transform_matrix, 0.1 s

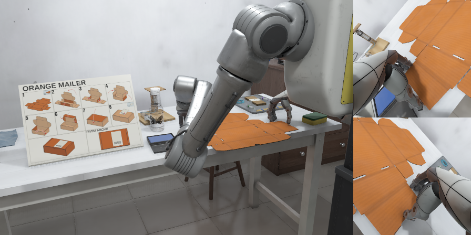R 572 -219 770, -10 -4 -99, 93 34 -11, 64, tips 12 11 134, 25 90 135, 6 91 135, -11 92 131. L 558 229 776, -16 6 -99, -93 32 17, 101, tips 9 7 134, 25 -111 135, 6 -108 135, -11 -111 131. Base. Camera -555 670 1263, 89 -31 -32, -34 -94 -3
right matrix: -0.340 0.935 -0.100 0.572 0.940 0.338 -0.039 -0.219 -0.003 -0.107 -0.994 0.770; gripper: 0.064; thumb: 0.012 0.011 0.134; index: 0.025 0.090 0.135; middle: 0.006 0.091 0.135; ring: -0.011 0.092 0.131
left matrix: -0.321 -0.934 -0.158 0.558 -0.947 0.315 0.058 0.229 -0.005 0.168 -0.986 0.776; gripper: 0.101; thumb: 0.009 0.007 0.134; index: 0.025 -0.111 0.135; middle: 0.006 -0.108 0.135; ring: -0.011 -0.111 0.131
base: 0.000 0.000 0.000

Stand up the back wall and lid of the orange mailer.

right matrix: -0.405 0.908 -0.110 0.556 0.914 0.403 -0.046 -0.222 0.002 -0.119 -0.993 0.767; gripper: 0.063; thumb: 0.012 0.010 0.134; middle: 0.006 0.090 0.136
left matrix: -0.370 -0.912 -0.180 0.540 -0.929 0.364 0.068 0.231 0.003 0.192 -0.981 0.773; gripper: 0.099; thumb: 0.009 0.008 0.133; index: 0.025 -0.109 0.135; middle: 0.006 -0.108 0.136
